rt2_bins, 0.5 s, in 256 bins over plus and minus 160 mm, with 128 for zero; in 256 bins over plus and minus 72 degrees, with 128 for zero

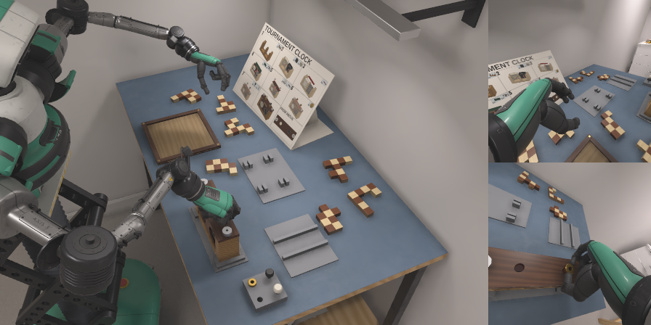R 496 -86 128, 1 1 -100, 100 -9 1, 9, tips 18 30 106, 18 63 107, 6 45 63, -10 43 56, -22 42 51. L 488 409 207, 16 -61 -78, -96 7 -26, 41, tips 14 -19 125, 24 -75 126, 6 -74 125, -10 -40 66, -21 -39 59. Base. Camera 520 -858 1096, 4 71 -70, 100 -5 0

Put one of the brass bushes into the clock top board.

0 128 128 122 128 127 128 255 128 128 128 128 128 128 128 128 128 128 128 128 128 128 128 128 128 128 128 128 128 146 128 128 128 128 128 128 128 128 128 128 128 128 128 128 128 128 128 128
